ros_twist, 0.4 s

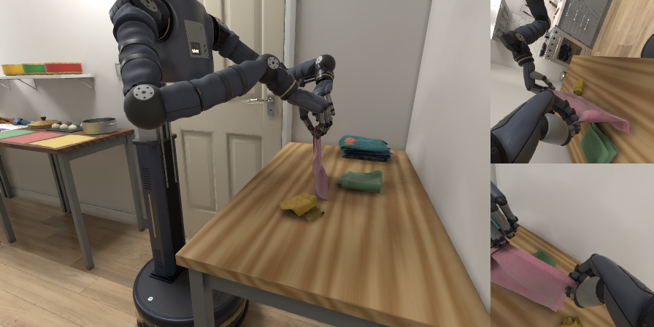R 548 -103 1006, 11 25 -96, 98 11 14, 0, tips 16 42 123, 22 56 126, 4 55 124, -12 51 122, -27 52 109. L 546 96 1005, 37 -16 -92, 34 94 -2, 0, tips 18 -41 123, 21 -58 125, 4 -54 124, -12 -52 121, -27 -54 109. Base. Camera 650 -878 1172, -36 87 -32, 93 38 -2

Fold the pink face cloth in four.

right_twist: {linear: {x: -0.060, y: 0.000, z: -0.011}, angular: {x: 0.00, y: 0.00, z: 0.00}}
right_gripper: {position: 0.000}
right_thumb: {thumb_x: 0.000, thumb_y: 0.000, thumb_z: 0.000}
right_index: {index_x: 0.000, index_y: 0.000, index_z: 0.000}
right_middle: {middle_x: 0.000, middle_y: 0.000, middle_z: 0.000}
right_ring: {ring_x: 0.000, ring_y: 0.000, ring_z: 0.000}
right_little: {little_x: 0.000, little_y: 0.000, little_z: 0.000}
left_twist: {linear: {x: -0.060, y: 0.000, z: -0.010}, angular: {x: 0.00, y: 0.00, z: 0.00}}
left_gripper: {position: 0.000}
left_thumb: {thumb_x: 0.000, thumb_y: 0.000, thumb_z: 0.000}
left_index: {index_x: 0.000, index_y: 0.000, index_z: 0.000}
left_middle: {middle_x: 0.000, middle_y: 0.000, middle_z: 0.000}
left_ring: {ring_x: 0.000, ring_y: 0.000, ring_z: 0.000}
left_little: {little_x: 0.000, little_y: 0.000, little_z: 0.000}
cmd_vel: {linear: {x: 0.000, y: 0.000}, angular: {z: 0.000}}
